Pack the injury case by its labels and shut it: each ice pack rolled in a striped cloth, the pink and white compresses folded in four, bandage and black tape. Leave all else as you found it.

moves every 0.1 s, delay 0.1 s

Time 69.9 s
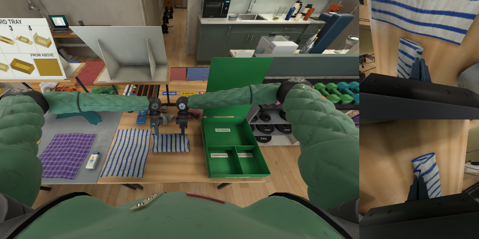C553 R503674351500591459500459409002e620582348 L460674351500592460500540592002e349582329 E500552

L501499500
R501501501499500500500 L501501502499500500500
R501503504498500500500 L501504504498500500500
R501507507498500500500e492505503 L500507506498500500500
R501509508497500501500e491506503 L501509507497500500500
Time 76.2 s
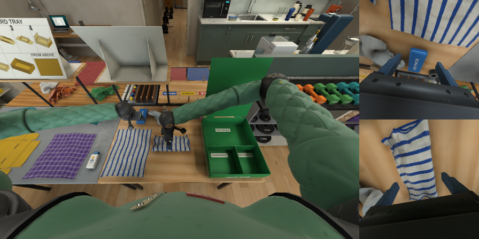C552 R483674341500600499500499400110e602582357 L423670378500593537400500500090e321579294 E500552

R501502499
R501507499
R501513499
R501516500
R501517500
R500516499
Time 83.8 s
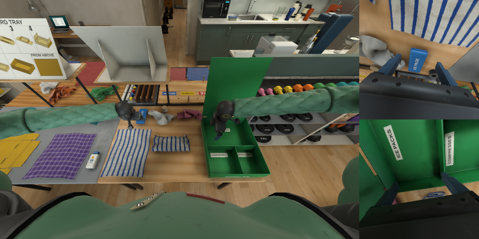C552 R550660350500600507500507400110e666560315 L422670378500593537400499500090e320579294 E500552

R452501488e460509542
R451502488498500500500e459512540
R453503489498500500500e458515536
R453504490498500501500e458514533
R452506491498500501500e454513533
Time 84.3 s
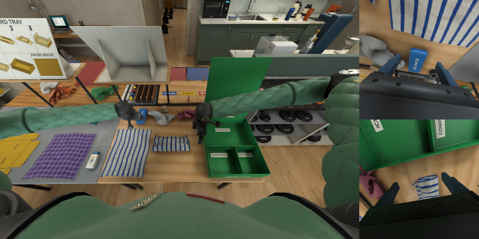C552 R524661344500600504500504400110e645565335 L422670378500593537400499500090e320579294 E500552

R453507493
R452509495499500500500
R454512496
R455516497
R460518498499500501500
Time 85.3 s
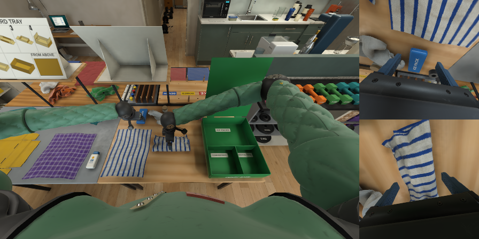C552 R484676341500600500500500400110e603583356 L423670378500593537400499500090e321579294 E500552

hold
hold
R501504498
R501509498
R501515498
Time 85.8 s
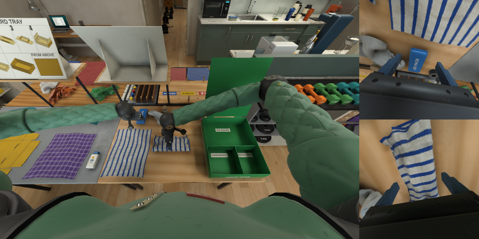C552 R483678341500600500500500400110e602585356 L423670378500593537400499500090e321579294 E500552

R501517499
R501517498
R500514498
R501511498
R501508499e495503501
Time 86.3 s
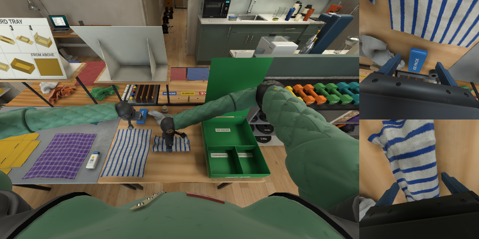C552 R483686341500600500500500400110e601589355 L423670378500593537400499500090e321579294 E500552

hold
hold
hold
hold
R501499496500500500472
R501499494
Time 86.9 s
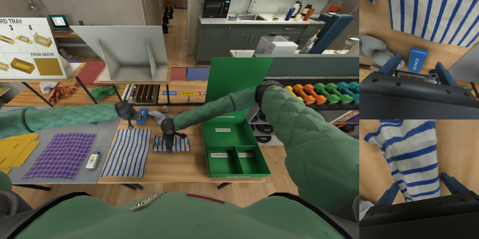C552 R483688341500600500500500400110e600589355 L423669378500593537400499500090e321579294 E500552

R501499493
R500499495
R500499496
hold
hold
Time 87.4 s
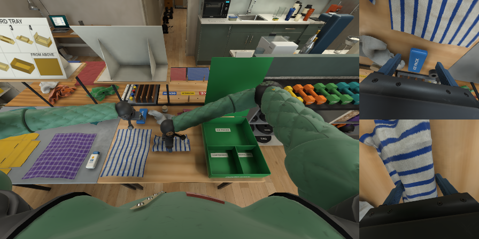C552 R483688339500600500500500400082e600590355 L423669378500593537400499500090e321579294 E500552

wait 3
R501498499500500500494
hold
hold
R501499499500500500494
hold
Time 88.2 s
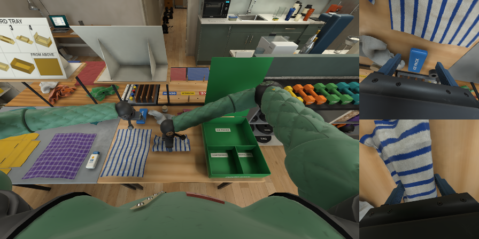C552 R483688338500600500500500400070e600590355 L423669378500593537400499500090e321579294 E500552

R501499499500500500494
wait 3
R501499499500500500494
hold
hold
R501492499
R501483499
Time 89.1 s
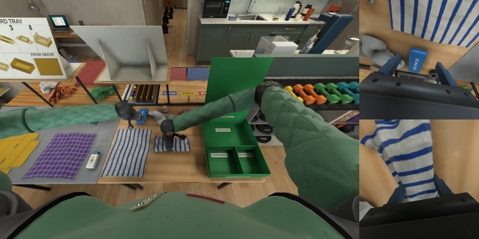C552 R483688338500600500500500400068e600590355 L423669378500593537400499500090e321579294 E500552

R501474499
R502468498
R504465499501500500500
R506465500e507479503
R511468501501500500500e511479501
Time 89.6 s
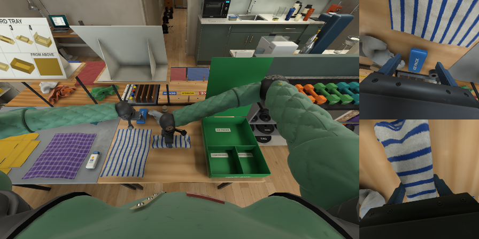C552 R484673338500600501500501400068e603583356 L423669378500593537400499500090e321579294 E500552

R515470502502500500500e516480499
R517475502e515482498
R516478503501500500500
R513484502
R510488501501500500500
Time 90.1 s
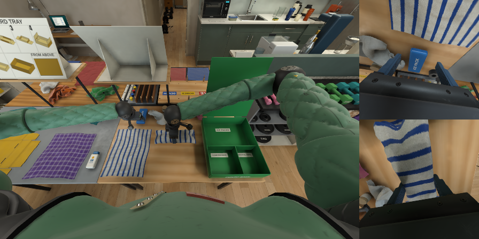C552 R491660340500600503500503400068e610573356 L422669378500593537400499500090e321579294 E500552

hold
R502497499
hold
hold
hold
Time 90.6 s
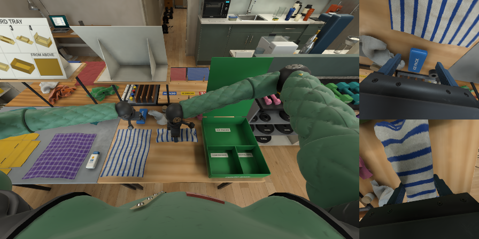C552 R493659341500600503500503400068e613571355 L422670378500593537400499500090e321579294 E500552

hold
hold
hold
hold
R509496500
R520494501501500500500
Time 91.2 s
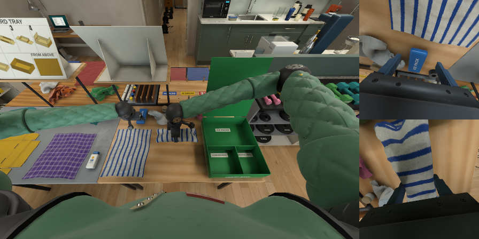C552 R493659341500600503500503400068e613571355 L422670378500593537400499500090e321579294 E500552

R531492502
R537491503501500500500
R540490503501500500500e537487481
R541491504502500500500e537486479
R540493504e537489477
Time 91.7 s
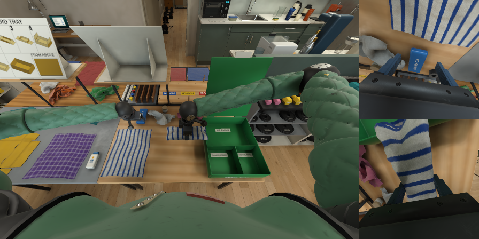C552 R510655342500600505500505400068e629567347 L422670378500593537400499500090e321579294 E500552

R541495505501500500500e537492474
R540496505501500500500e535491474
R542497505502500499500e536491472
R542498505e533494471
R540499505501500500500e531492471
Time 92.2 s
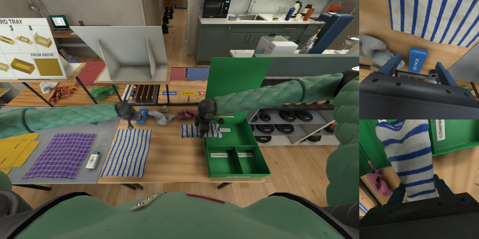C552 R531654346500600508500508400068e649561333 L422670378500593537400499500090e320579293 E500552

R540499506501500500500
R541499506502500500500
R540500506
R541500506
R541500507502500499500e523494469
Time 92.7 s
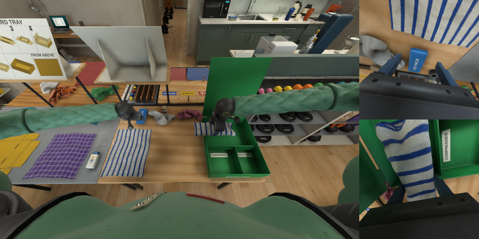C552 R552654350500600510500510400068e665558316 L422670378500593537400499500090e320579294 E500552

R540501507e520494471
R539503507502500500500e517498471
R537508507e516500473
R532517505502500500500e510503481
R526526504
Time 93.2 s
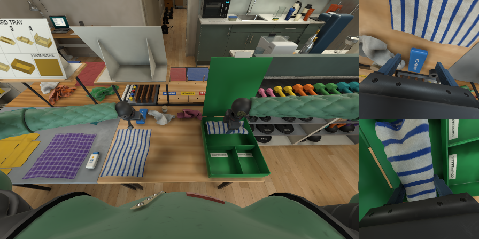C552 R572657354500599512500512401068e677556298 L422669378500593537400499500090e320579294 E500552

R517533504
R508536504
R502533503
R500529501
R500522499e493508512
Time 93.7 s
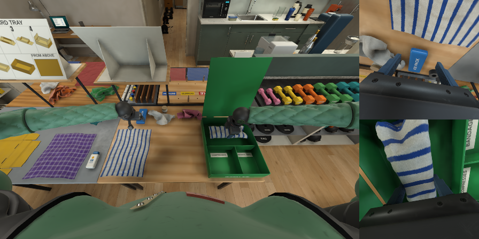C552 R578676356500599513501513401068e677562296 L422670378499593537400499500090e320579294 E500552

R500514499501500500500
R499506499
hold
hold
hold
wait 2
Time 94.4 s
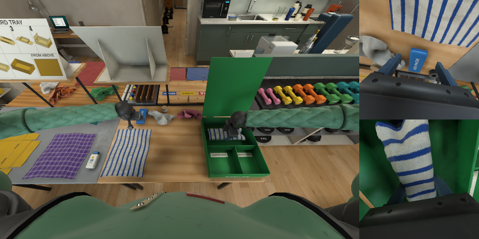C552 R578682356500599514501514401068e676565298 L422670378499593537400499500090e320579294 E500552

hold
R499498499
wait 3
R500500502
R500502505
R500504510
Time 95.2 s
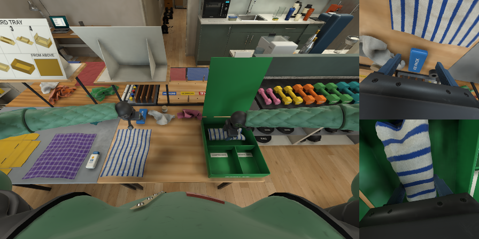C552 R578682357500599514501514401068e676565299 L422669378499593537400499500090e320579294 E500552

R500504513
R500503514
R500502514
R500501513
R500500512
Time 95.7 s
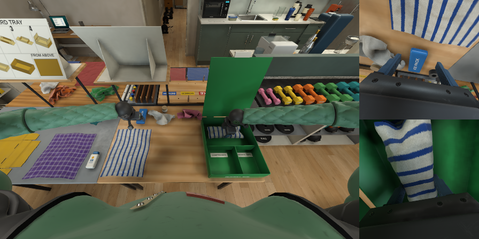C552 R578685364500599514501514401068e673566303 L422670378499593537400499500090e320579294 E500552

R500499509
R500498506
hold
R500498500
hold
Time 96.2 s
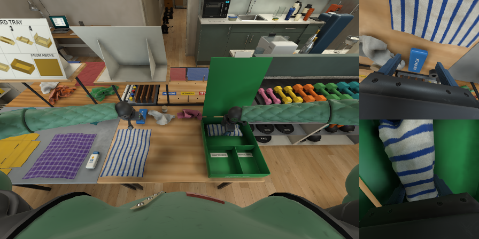C552 R578685368500599514501514401068e672566305 L422670378499593537400499500090e320579294 E500552

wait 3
R500499499500500500517
R500500499
R500500499
hold
hold
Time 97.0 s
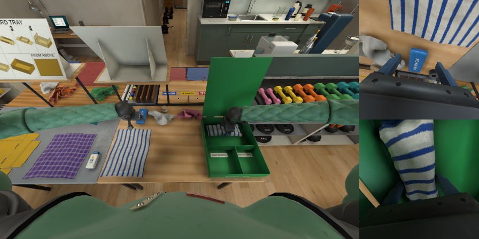C552 R578686368500599514501514401085e672567305 L422670378499593537400499500090e320579294 E500552

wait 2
R500491498e498495504 L500501503500500500496
R500482497 L500505508
R500471496 L500508514
R500467494 L499510517
R499463492 L499510517e510506515
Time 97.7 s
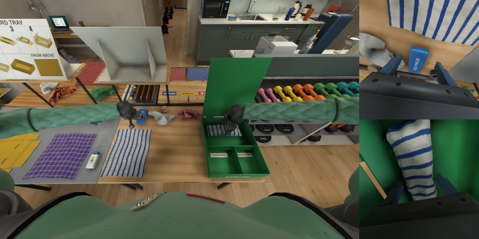C552 R578678367500599514501514401085e673564303 L422673383500593537400499500086e321580296 E500552

R498464489499500500500 L499511516e510505515
R494464487498500500500 L500509516e510506514
R491467484497500500500 L500508513e509506512
R486471481497500500500 L500510512e509507512
R481476480496500500500e493492512 L500511512
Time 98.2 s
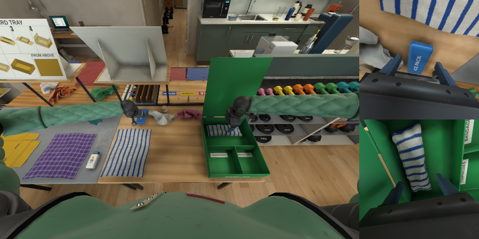C552 R575660361500599511501511401085e677557298 L421678391500593537400499500086e325582301 E500552

R475483480496500500500 L500511510
R470489480495500500500 L499512509
R468494482496500500500 L500512506
R466495485496500500500 L500510505
R468496487497500500500e479502531 L500507502
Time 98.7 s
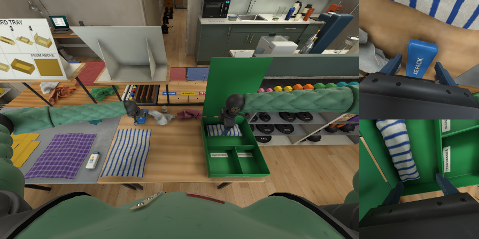C552 R559653351500600503500503400085e671555308 L422686396500593537400499500086e329586305 E500552

R473497489497500500500e480500528 L500506501
R480498492 L500504500
R486498495 L500502499
R493499496
hold
